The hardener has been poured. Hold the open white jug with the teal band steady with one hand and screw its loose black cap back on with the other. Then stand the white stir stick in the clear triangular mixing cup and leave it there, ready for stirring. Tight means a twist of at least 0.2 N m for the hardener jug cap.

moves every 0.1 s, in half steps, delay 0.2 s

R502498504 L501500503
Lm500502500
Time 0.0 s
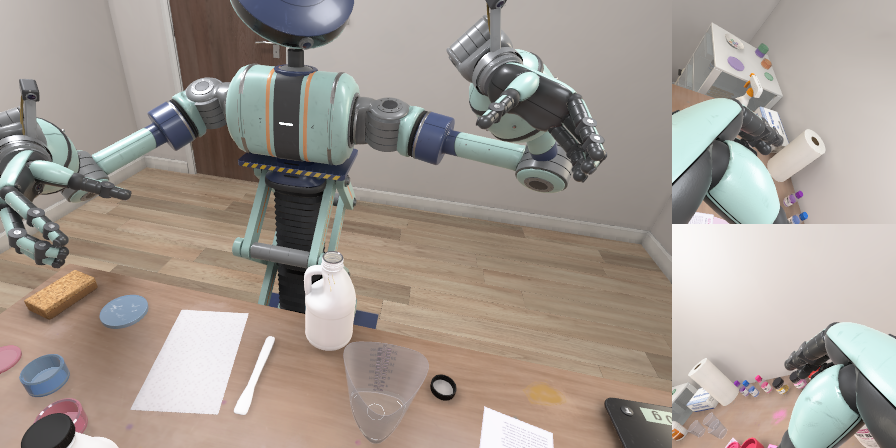C532 R429563352593535487486500401096t515488623i521606624m504606625r487607622e364594447 L557533351460531414408483537096t515512623i521394624m504394625r487393622e608568428

Li498500500m500519499r500511501
Li496500500m500544485r500542494
Li495500500m502555462r502563467
Lm502540457r503550448
Li498500500m502517470r502522456
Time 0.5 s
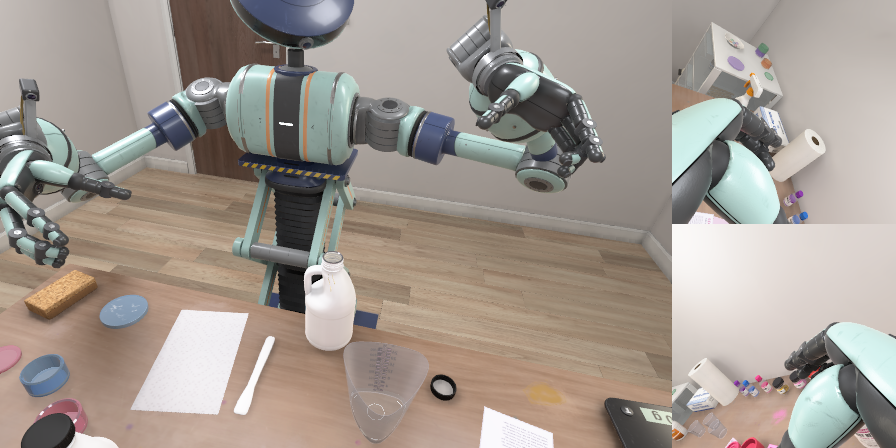C532 R429563352593535487486501401096t515488623i521606624m504606625r487607622e364594447 L557533350460531414408483537086t515512623i518395624m504429617r487424620e608568428

Lr501502478
Lm500501494r500500492
Lm500500495
Rm500498500
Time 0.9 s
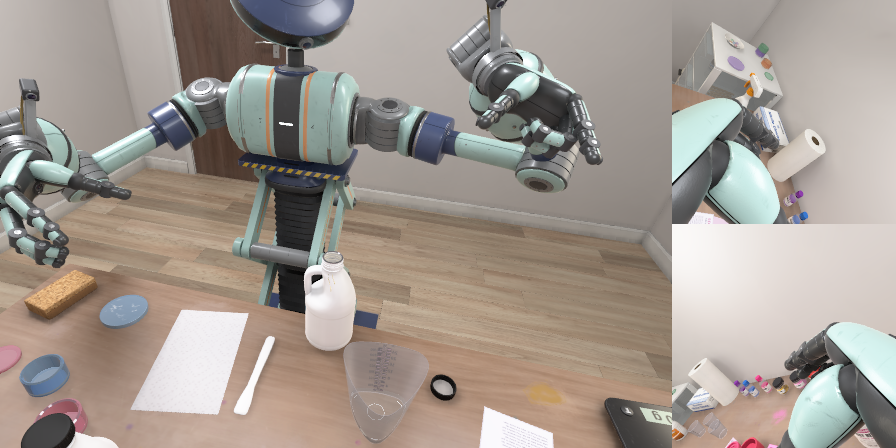C532 R429563352593535487486501401096t515488623i521606624m504606625r487607622e364594447 L557533351460531414408483537072t515512623i515395624m506457579r490460569e608568428

Ri498500500m500481499r500489501
Ri496500500m500456485r500458494
Ri495500500m502445462r502437467
Rm502460457r503450448
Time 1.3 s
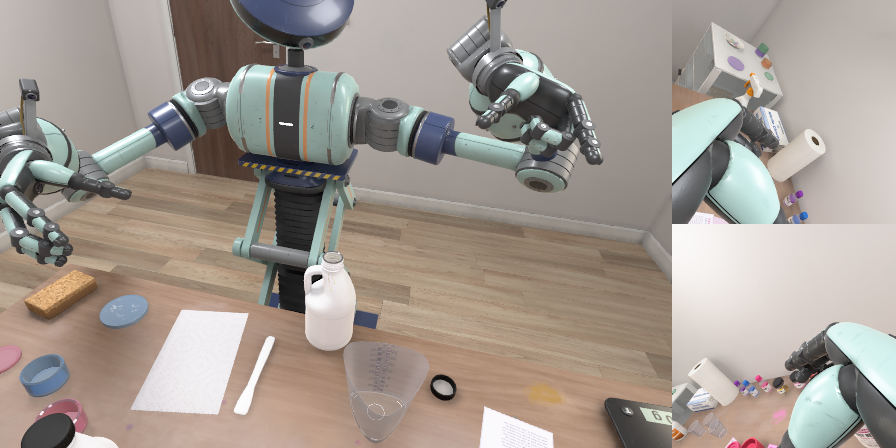C532 R429563352593535487486501401096t515488623i520606624m504593625r487599622e364594447 L556533350460531414408483537072t515512623i515394624m506456574r490460566e608568428

Ri498500500m502483470r502479458
Rr501496480
Rm500499494r500499493
Rm500500495r500500495
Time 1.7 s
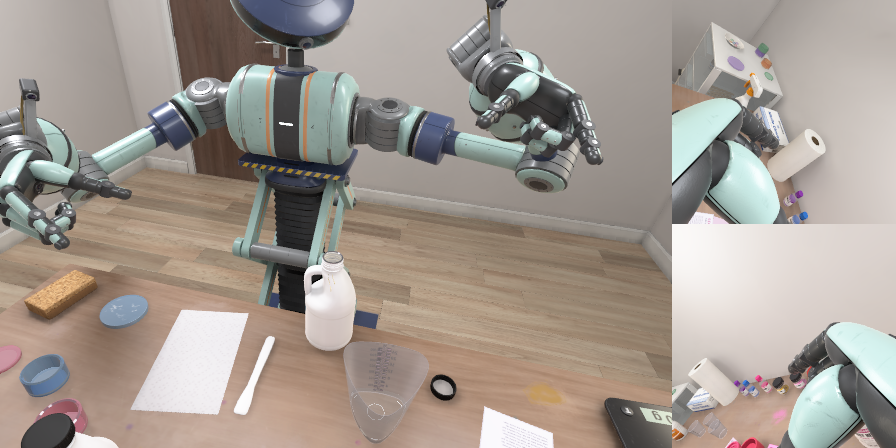C532 R429563352593535487486501401072t515488623i516605624m506544579r490540571e364594447 L557533351460531414408483537072t515512623i515394624m506456574r490460566e608568428

Rr500501496
L501496503498500499500
L501490498495502497500
L499484495491504495500
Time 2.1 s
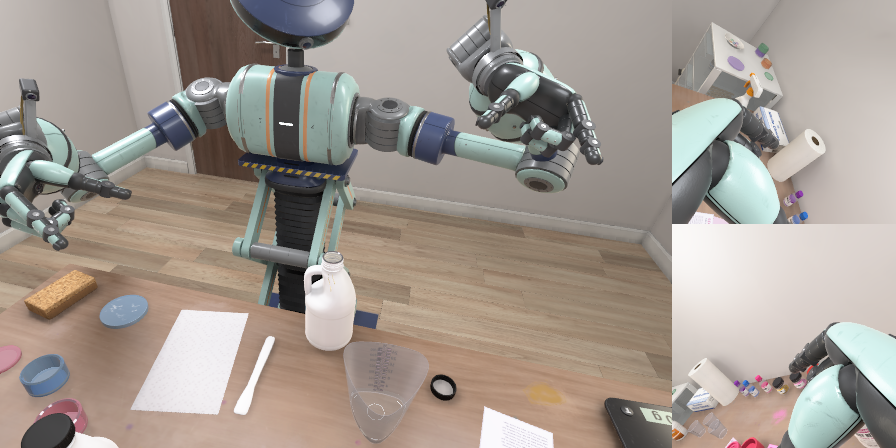C532 R429563352593535487486501401072t515488623i515606624m506544575r490540566e364594447 L557533350460531414408483537072t515512623i515394624m506456574r490460566e608568428

L499480490487504494500
L500476488484504492500e495500492
L498470487481506489500e498500496
R500498504 L497464486479506485500e496502491
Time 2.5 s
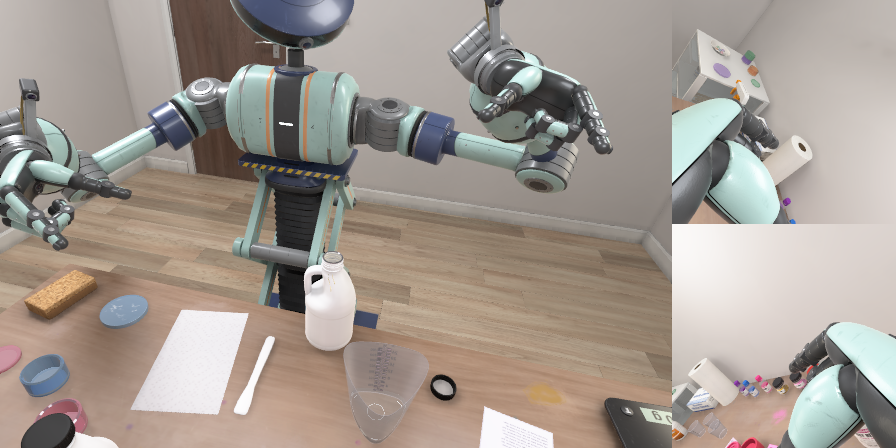C532 R429563352593535487486501401072t515488623i515606624m506544574r490540566e364594447 L556529348459526413409490540072t515512623i515394624m506456574r490460566e608569428

L495460485475506483500e495502490
L494456487473508479500
L491454488471510475500
L487454490469510470500e499502495
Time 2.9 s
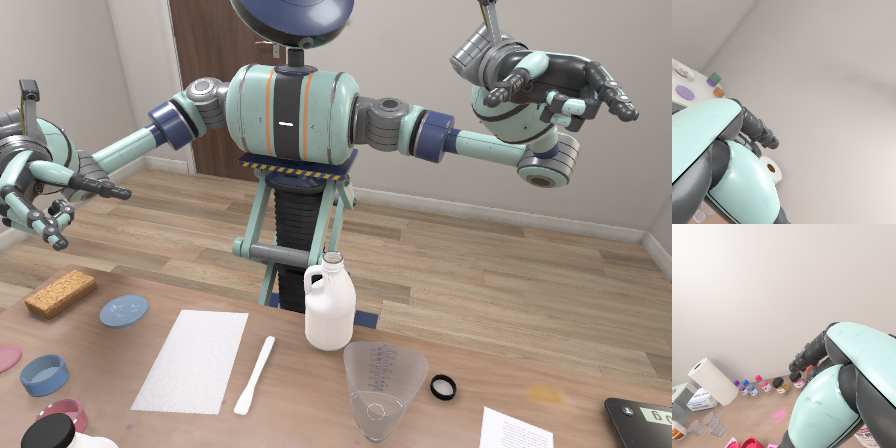C532 R428563352593535487486501401072t515488623i515606624m506544574r490540566e363595447 L555521344457517411411508545072t515512623i515394624m506456574r490460566e609567430

L485454493467510466500e499502495
L483454497464510462500e499502495
L477458500464510459500e499504495
L472462504464510455500e499502495
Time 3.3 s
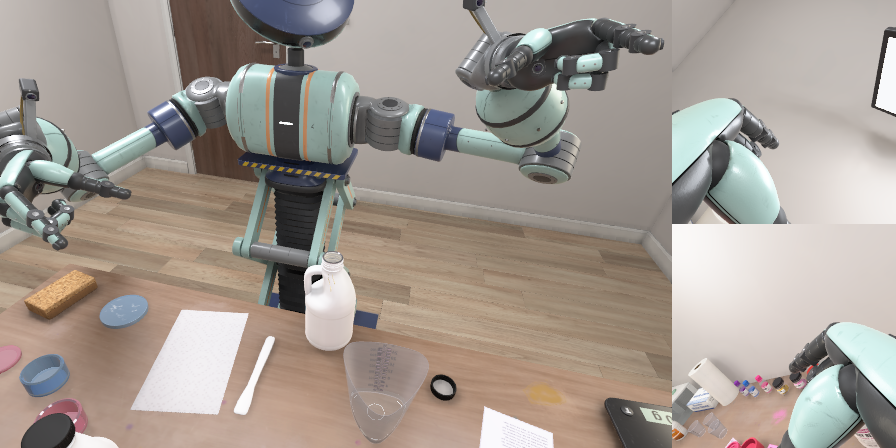C532 R428563352593535487486501401072t515488623i515606624m506544574r490540566e363595447 L550510342453507412422543545072t515512623i515394624m506456574r490460566e611566433

Re509500489 L467472508466510449500e498500496
L463484511468510445500e498502496
L462492512467510443500e498506496
L459506513468510441500e497502498
